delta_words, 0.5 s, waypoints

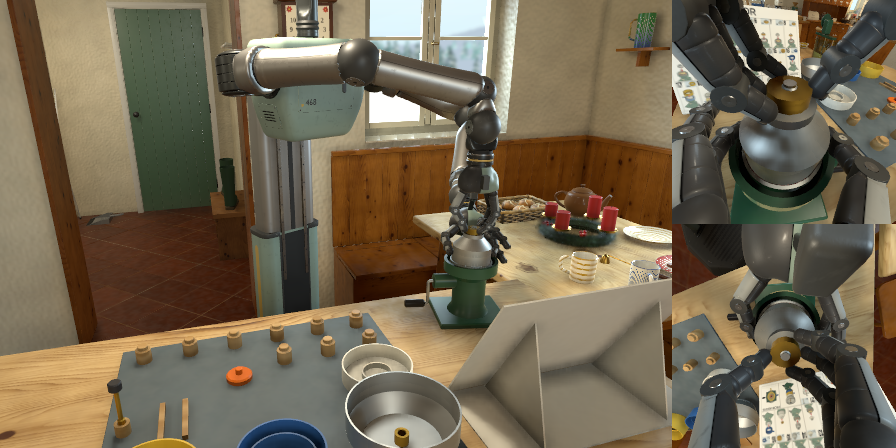R 323 371 1089, -2 100 -3, 100 3 4, 32, tips 0 -23 144, 23 20 146, 0 26 146, -23 8 144. L 324 435 1094, -12 33 -94, -99 -2 12, 84, tips 0 52 145, 23 -78 145, 0 -49 147, -23 -78 145. Base. Camera 607, -1 31 95, 100 2 0

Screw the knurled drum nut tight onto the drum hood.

R right 1 away 1 tipaway 1 ccw 37 tipleft 1 open 5t500497500i500502500m500502500r500504501 L away 1 close 15t500477499i500500500m500537494r500500500 B500500500
